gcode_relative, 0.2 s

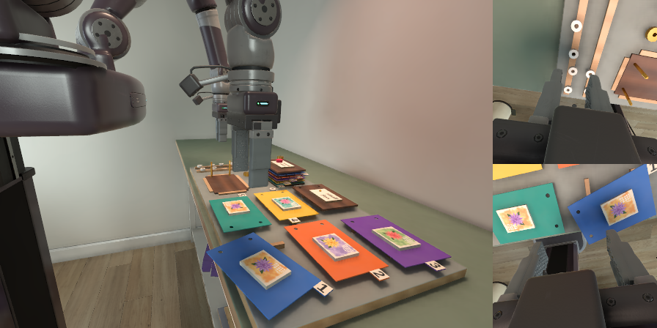R 312 -177 151, 0 -1 -100, 0 -100 1, 75. L 384 306 131, 0 -1 -100, 0 -100 1, 32. Base. Camera 185 -514 261, 33 91 -26, 94 -34 3

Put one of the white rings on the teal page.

T1 G91 G1 X6.2 Y48.1 Z2.9
T2 G91 G1 X0.1 Y1.4 Z-0.4
